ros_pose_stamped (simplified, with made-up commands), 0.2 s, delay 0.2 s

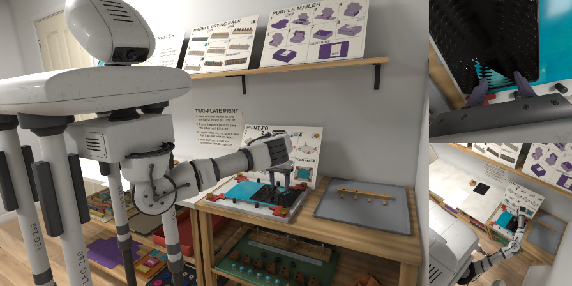R 315 650 841, 0 0 -100, -100 -2 0, 57. Base. Camera 735 -417 1326, -56 79 -23, 82 56 -7
pose: {position: {x: 0.3145, y: 0.6500, z: 0.8408}, orientation: {x: 0.714, y: -0.700, z: 0.001, w: 0.001}}
gripper: {position: 0.0568}
base: {forward: 0.0000, left: 0.0000, turn_left: 0.000}

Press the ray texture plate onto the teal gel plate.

pose: {position: {x: 0.3143, y: 0.6213, z: 0.8466}, orientation: {x: 0.714, y: -0.700, z: 0.003, w: 0.003}}
gripper: {position: 0.0569}
base: {forward: 0.0002, left: 0.0000, turn_left: 0.000}
